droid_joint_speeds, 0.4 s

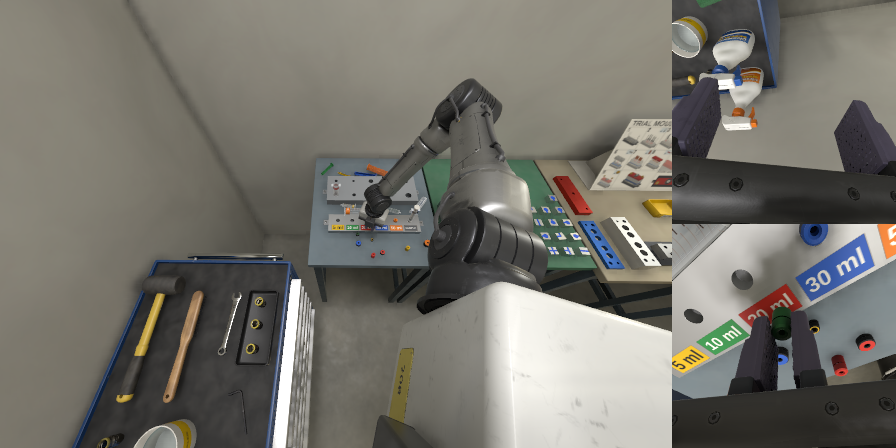R joints 15 89 -78 109 56 -32 -46, 197 -530 59, 0 0 -100, -99 10 0, 15. L joints 16 107 6 113 114 -103 25, 338 487 578, 0 0 -100, 0 100 0, 94. Torso joints 551. Base. Head -71 60. Camera 182 -64 824, 16 -48 -86, -95 -32 0

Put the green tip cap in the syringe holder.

[0.21, -0.24, 0.23, -0.35, 0.46, -0.34, 0.07, 0.90, 0.00, 0.00, 0.00, 0.00, 0.00, 0.00, 0.00, 0.00, 0.000, 0.000, 0.000, 0.000, 0.00, 0.00]
